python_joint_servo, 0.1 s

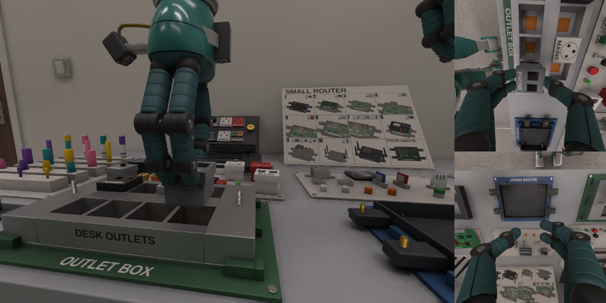R joints 127 85 -65 117 118 -104 -24, 413 -231 216, 0 0 -100, 0 100 0, 30, tips 0 -24 146, 12 23 147, -12 23 147. L joints 151 57 -107 127 -66 65 85, 372 70 90, 0 1 -100, 100 -6 0, 39, tips 0 28 145, 12 -28 146, -12 -28 146. Torso joints 359. Base. Camera 184 10 134, 98 11 -16, 11 -99 0
right.servo_j([2.221, 1.487, -1.128, 2.045, 2.054, -1.821, -0.418])
right.gripper.move(0.030)
right.move_thumb(0.000, -0.024, 0.146)
right.move_index(0.012, 0.023, 0.147)
right.move_middle(-0.012, 0.023, 0.147)
left.servo_j([2.639, 1.003, -1.866, 2.209, -1.146, 1.138, 1.487])
left.gripper.move(0.039)
left.move_thumb(0.000, 0.028, 0.145)
left.move_index(0.012, -0.028, 0.146)
left.move_middle(-0.012, -0.028, 0.146)
torso.move(0.359)
base.move(0.000, 0.000, 0.000)

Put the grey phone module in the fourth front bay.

right.servo_j([2.221, 1.488, -1.127, 2.046, 2.054, -1.821, -0.418])
right.gripper.move(0.031)
left.servo_j([2.624, 0.999, -1.871, 2.222, -1.165, 1.115, 1.508])
left.gripper.move(0.025)
left.move_thumb(0.000, 0.011, 0.139)
left.move_index(0.012, -0.014, 0.142)
left.move_middle(-0.012, -0.014, 0.143)
